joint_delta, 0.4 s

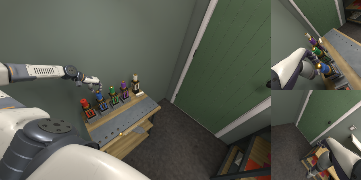R joints -1 142 -33 122 -32 7 163, 427 -456 392, 0 0 -100, 100 0 0, 96, tips 15 -12 123, 21 106 124, 4 106 125, -13 107 122, -28 104 102. L joints 36 107 -65 101 130 -29 -48, 400 551 270, 1 1 -100, -94 34 0, 20, tips 14 -27 125, 24 -63 126, 6 -62 126, -10 -41 60, -22 -40 55. Torso joints 850. Base. Head 32 44. Camera 119 43 765, 61 38 -69, 53 -85 0

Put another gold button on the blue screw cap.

R501500499500500500500500 L501493486498503513491485t501493498i500503499m500502499r500500500l500500500 B500500500
